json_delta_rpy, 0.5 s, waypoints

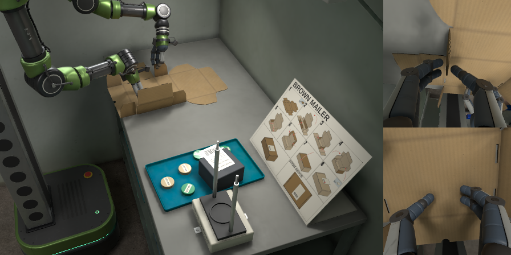R 462 -8 822, 24 -3 -97, 2 -100 4, 50, tips 0 -34 145, 12 33 147, -12 33 147. L 585 127 873, -26 0 -96, 2 -100 -1, 15, tips 0 16 145, 12 -16 147, -12 -18 147. Base. Camera 175 -1364 1814, 28 70 -66, 93 -37 0

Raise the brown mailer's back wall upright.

{"right": {"position": {"x": -3.0, "y": -0.6, "z": -11.5}, "rotation": {"roll": 0.8, "pitch": 0.3, "yaw": 0.2}, "grip": 0.41, "thumb": {"thumb_x": 0.0, "thumb_y": -2.5, "thumb_z": 0.4}, "index": {"index_x": 0.0, "index_y": 0.2, "index_z": 0.0}, "middle": {"middle_x": 0.0, "middle_y": -1.7, "middle_z": 2.1}}, "left": {"position": {"x": 2.3, "y": 0.6, "z": -8.8}, "grip": 0.00, "thumb": {"thumb_x": 0.0, "thumb_y": -7.7, "thumb_z": 0.0}, "index": {"index_x": 0.0, "index_y": 10.9, "index_z": 0.1}, "middle": {"middle_x": 0.0, "middle_y": 9.2, "middle_z": 0.0}}}
